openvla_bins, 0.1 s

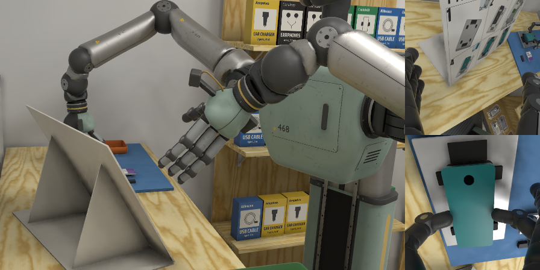R -362 74 1527, 5 97 22, 95 -12 30, 45, tips 0 -33 129, 23 78 145, 0 30 131, -23 78 145. L -35 11 910, -71 49 51, 13 -62 77, 126, tips 0 76 145, 23 -74 147, 0 -74 147, -23 -74 147. Base. Camera 493, 5 -97 -23

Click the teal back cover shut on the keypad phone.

128 129 128 132 128 129 61 128 128 128 128 128 128 128 128 128 128 128 128 128 128 128 128 128 128 255 128 128 128 128 128 128 128 128 128 128 128 128 128 128 128
